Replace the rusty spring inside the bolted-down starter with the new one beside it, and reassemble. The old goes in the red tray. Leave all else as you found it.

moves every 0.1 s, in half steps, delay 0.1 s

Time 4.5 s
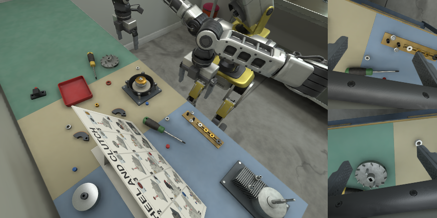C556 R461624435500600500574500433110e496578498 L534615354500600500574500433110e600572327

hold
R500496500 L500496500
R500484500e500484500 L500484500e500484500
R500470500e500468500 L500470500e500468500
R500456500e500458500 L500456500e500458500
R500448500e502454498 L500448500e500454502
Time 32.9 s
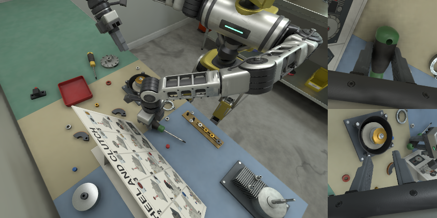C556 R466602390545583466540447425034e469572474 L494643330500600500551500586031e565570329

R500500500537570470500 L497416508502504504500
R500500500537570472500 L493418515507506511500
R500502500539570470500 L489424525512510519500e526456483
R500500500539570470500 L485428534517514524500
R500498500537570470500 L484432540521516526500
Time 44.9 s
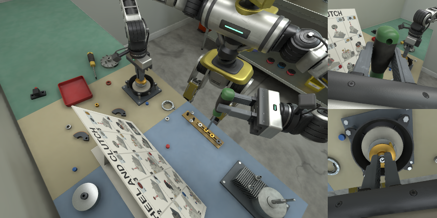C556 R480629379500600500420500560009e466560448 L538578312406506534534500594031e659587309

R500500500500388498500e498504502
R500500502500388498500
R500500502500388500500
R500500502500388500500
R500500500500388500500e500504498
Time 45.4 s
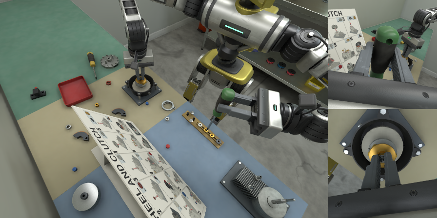C556 R481629379500600500407500463009e465562449 L538578312406506534534500594031e659587309

R500500500500388500500
R500500500500390500500
R500500500500390500500e498506502
R500500500500388500500
R498500500500388500500
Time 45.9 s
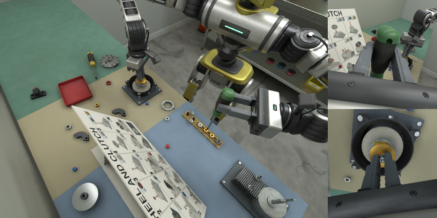C556 R481629379500600500483500401009e465563449 L538578312406506534534500594031e659587309

R498500500500388500500e500502500
R498500500500388500500
R500500500500388500500
R500500500500388500500
R500500500500388500500e500500498
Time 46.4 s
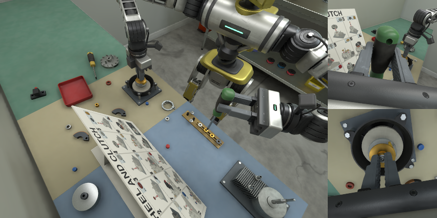C556 R481629379500600500575500434009e465565449 L538578312406506534534500594031e659587309

R500498500500390500500
R500498500500414500500
R500500500500456500500
hold
hold
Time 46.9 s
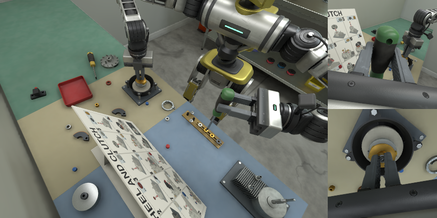C556 R480629379500600500600500499009e465565449 L538578312406506534534500594031e659587309

R500500500500500500510
hold
hold
hold
R500498500500508500500
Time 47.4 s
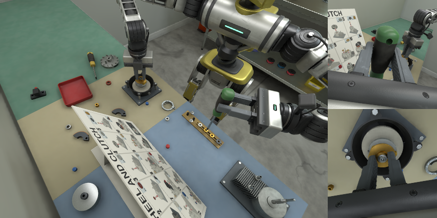C556 R480629379500600500600500499019e465565449 L538578312406506534534500594031e659587309

R500498500500546500500
R500498500500586500500e502492500
R500498500500606500500
R500496500500610500500
R500498500500612500500e502492498
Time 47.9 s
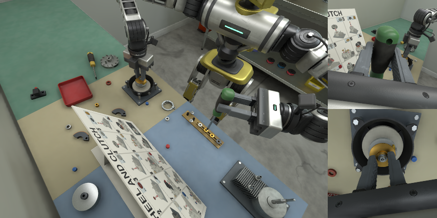C556 R481629379500600500574500433019e465564449 L538578312406506534534500594031e659587309

R500500500500612500500
R500500500500612500500
R500500500500610500500
R500500500500610500500e502490500
R500500500500612500500
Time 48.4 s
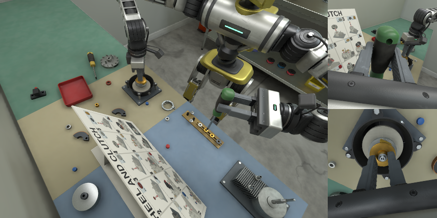C556 R480629379500600500482500402019e465563449 L538578312406506534534500594031e659587309

R500498500500612500500
R500500500500610500500
R500500500500610500500e502490500
R500500500500612500500
R500500500500612500500
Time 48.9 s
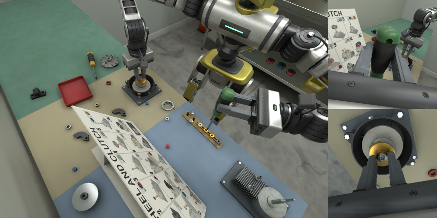C556 R480628379501600500407500464019e466561449 L538578312406506534534500594031e659587309

R500500500500612500500e504490498
R500500500500610502500
R500500500500610502500
R500500500500612500500
R500500500500612500500e502490500
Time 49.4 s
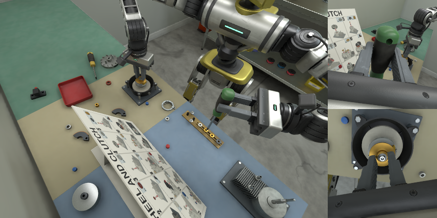C556 R480629379500600500420500561019e466559449 L538578312406506534534500594031e659587309

R500500500500610500500
R500500500500610500500
R500500500500612500500e504488498
R500500500500612500500
R500500500500612500500
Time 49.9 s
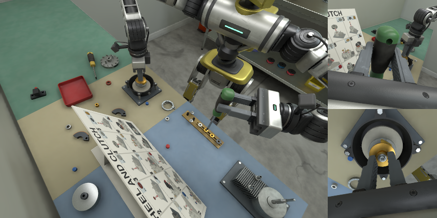C556 R480629379500600500510500600019e467556448 L538578312406506534534500594031e659587309

R500504500500610500500e504490496
R500504500500610500500
R500502500500604500500
R500502500500566500500
R500502500500526500500
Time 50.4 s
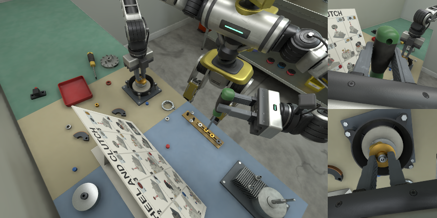C556 R480629379500600500583500555019e467554447 L538578312406506534534500594031e659587309

hold
R500500500500500500481
hold
hold
hold
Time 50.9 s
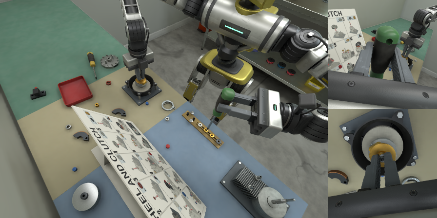C556 R480629379500600500585500553009e467554447 L538578312406506534534500594031e659587309

R500502500500492500500
R500502500500454500500
R500502500500412500500e498504500
R500502500500392500500
R500502500500388500500
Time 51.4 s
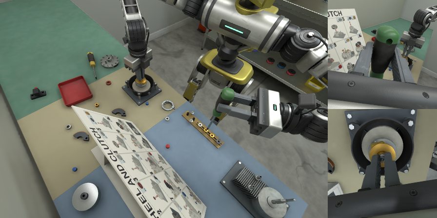C556 R480629379500600500546500589008e467555448 L538578312406506534534500594031e659587309

R500502500500388500500
R500502500500388500500e498508500
R500502500500388500500
R500502500500388500500
R500502500500388500500
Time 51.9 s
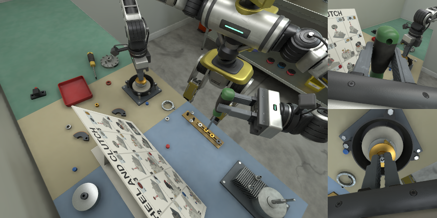C556 R480629379500600500448500586008e466558448 L538578312406506534534500594031e659587309

R500502500500386500500e498506502
R500502500500386500500
R500502500500388500500
R500502500500388500500e498506500
R500502500500388500500
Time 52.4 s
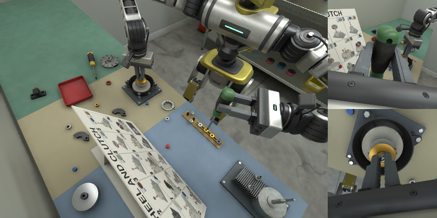C556 R480629379500600500400500500008e466560449 L538578312406506534534500594031e659587309

R500502500500388500500
R500500500500388500500
R500500500500388500500e500504498
R500500500500388500500
R500500500500388500500
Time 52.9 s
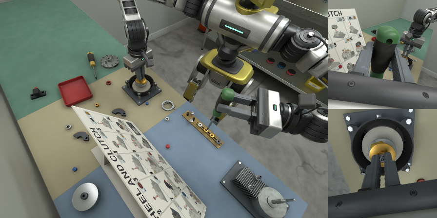C556 R481629379501600500449500414008e465562449 L538578312406506534534500594031e659587309

R500500500500388500500e500502498
R500500500500388500500
R500500500500388500500
R500500500500388500500
R500500500500388500500e498504502
